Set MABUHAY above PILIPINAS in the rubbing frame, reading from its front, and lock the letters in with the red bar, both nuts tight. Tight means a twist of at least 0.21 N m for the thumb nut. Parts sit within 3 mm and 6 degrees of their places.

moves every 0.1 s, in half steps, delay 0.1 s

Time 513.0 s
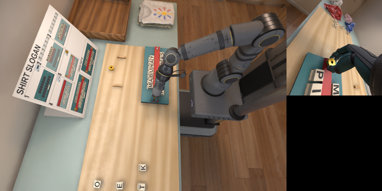C568 R524665315501600500443500418020t511522605i520555606m505555605e607585345

R502498502500592502500
R500500500500578502500
R500500500500572502500
R500500500500572500500
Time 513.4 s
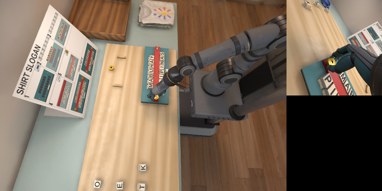C568 R524665315500600499404500471020t513523605i520556606m505555605e618585342

R500498500502576500500
R500500500502586500500
R502502500502594500500
R502502500502594500500
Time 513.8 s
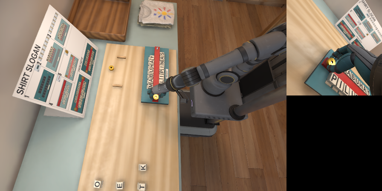C568 R525665315500600499401501512020t513523605i520556606m505555605e619586337

R502498500502590500500
R500496498500596500500e352512600
R496494500500610502500
R496500500502622500500t500507498i498491498
